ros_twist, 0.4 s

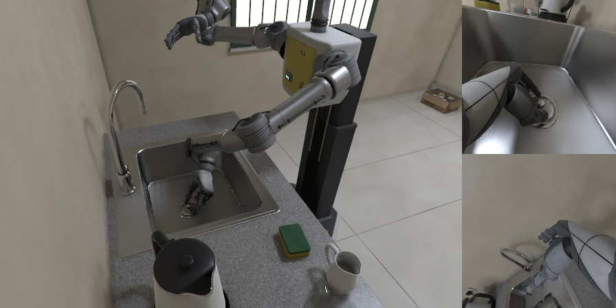R 575 -99 1306, 41 84 -36, 86 -49 -14, 104, tips 9 -10 133, 25 112 135, 7 113 135, -11 113 131. L 668 211 765, 66 13 -74, 20 -98 0, 22, tips 14 -24 134, 17 -77 135, 7 -46 72, -11 -45 66. Camera 806 1040 1641, -28 -75 -60, -94 35 1

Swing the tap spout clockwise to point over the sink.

right_twist: {linear: {x: 0.105, y: 0.063, z: -0.086}, angular: {x: -0.22, y: 0.01, z: 0.08}}
right_gripper: {position: 0.104}
right_thumb: {thumb_x: 0.000, thumb_y: 0.000, thumb_z: 0.000}
right_index: {index_x: 0.000, index_y: 0.000, index_z: 0.000}
right_middle: {middle_x: 0.000, middle_y: 0.000, middle_z: 0.000}
right_ring: {ring_x: 0.000, ring_y: 0.000, ring_z: 0.000}
left_twist: {linear: {x: -0.002, y: 0.004, z: 0.061}, angular: {x: 0.00, y: 0.00, z: 0.00}}
left_gripper: {position: 0.048}
left_thumb: {thumb_x: -0.006, thumb_y: 0.034, thumb_z: 0.000}
left_index: {index_x: 0.000, index_y: -0.036, index_z: 0.000}
left_middle: {middle_x: 0.000, middle_y: -0.004, middle_z: 0.016}
left_ring: {ring_x: 0.000, ring_y: 0.001, ring_z: 0.006}
